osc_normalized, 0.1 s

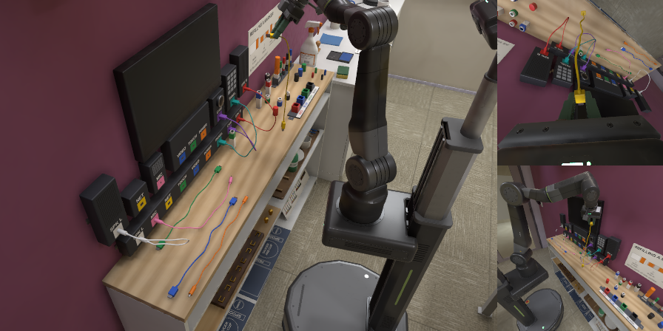R 449 -360 494, 49 22 -84, -41 91 0, 19. Base. Camera 202 1004 1113, 18 -72 -67, -97 -25 0

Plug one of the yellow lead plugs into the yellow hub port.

[0.033, 0.121, 0.027, -0.009, 0.016, 0.062, 0.99, 0.000, 0.000, 0.000]
